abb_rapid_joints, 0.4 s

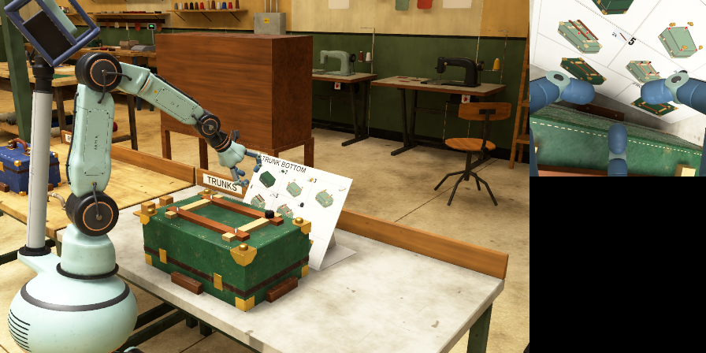R joints 15 -7 122 11 16 73, 466 -122 244, 59 -15 -79, -14 -99 8, 44, tips 0 -30 132, 26 15 133, -26 15 132. Torso joints 160. Base. Camera -726 -1255 774, 71 63 -31, 66 -75 -1
MoveAbsJ [15.3,-6.9,122.4,10.7,16.2,73.3], vmax, fine, tool0;
g_MoveTo 43.7;
Set_thumb [0.0,-30.2,132.4];
Set_index [25.9,15.0,132.8];
Set_middle [-25.5,14.5,132.4];
Set_torso [159.8];
Set_base [0.0,0.0,0.0];

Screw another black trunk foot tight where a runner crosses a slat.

MoveAbsJ [9.1,-2.5,116.7,5.1,21.2,67.4], vmax, fine, tool0;
g_MoveTo 43.9;
Set_thumb [0.0,-30.4,131.9];
Set_index [25.8,14.7,132.2];
Set_middle [-25.8,14.6,132.5];
Set_base [-0.2,0.1,0.0];
